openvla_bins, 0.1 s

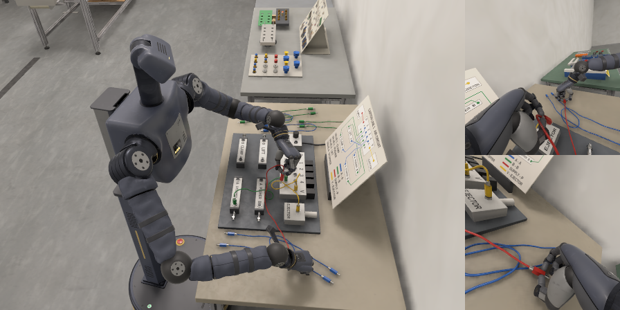R 232 402 1412, -1 63 77, 96 -21 18, 2, tips 18 33 106, 19 57 108, 7 44 70, -10 41 62, -22 39 56. L 192 77 1487, -17 97 20, -64 -26 72, 0, tips 18 -37 105, 19 -56 107, 6 -45 63, -10 -43 56, -22 -41 51. Base. Camera 1250, -4 -75 -66

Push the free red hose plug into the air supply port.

128 123 124 128 128 128 0 128 129 128 128 127 128 128 128 128 128 128 128 128 128 128 128 128 128 128 128 128 0 128 128 128 128 128 128 128 128 128 128 128 128 128 128 128 128 128 128
